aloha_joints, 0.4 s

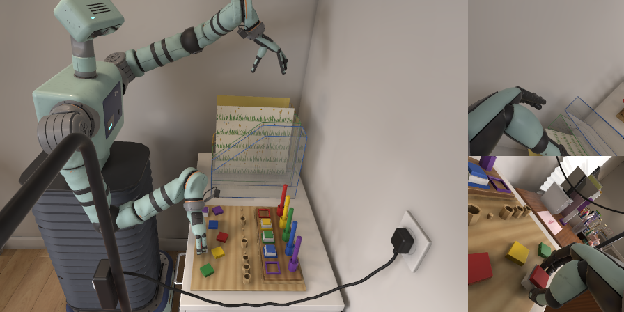R joints 13 3 -7 112 23 -152 137, 397 -294 33, 0 -5 -100, 15 -99 5, 28, tips 13 19 104, 20 59 106, 5 60 105. L joints 113 31 -55 58 106 -117 87, 601 37 489, 0 0 -100, -100 0 0, 81, tips 13 10 103, 18 -89 104, 3 -90 105. Torso joints 273. Camera 444 -965 799, 5 84 -54, 100 -3 5
[1.967, 0.547, -0.955, 1.019, 1.848, -2.042, 1.512, 1.00, 0.013, 0.010, 0.103, 0.018, -0.089, 0.104, 0.003, -0.090, 0.105, 0.224, 0.049, -0.130, 1.956, 0.394, -2.644, 2.386, 0.35, 0.013, 0.019, 0.104, 0.020, 0.059, 0.106, 0.005, 0.060, 0.105, 0.273]

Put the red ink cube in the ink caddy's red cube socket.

[1.968, 0.546, -0.955, 1.017, 1.848, -2.042, 1.511, 1.00, 0.013, 0.010, 0.103, 0.018, -0.089, 0.104, 0.003, -0.090, 0.105, 0.343, 0.138, -0.231, 1.907, 0.508, -2.590, 2.286, 0.16, 0.013, 0.031, 0.102, 0.019, 0.052, 0.105, 0.005, 0.055, 0.104, 0.273]
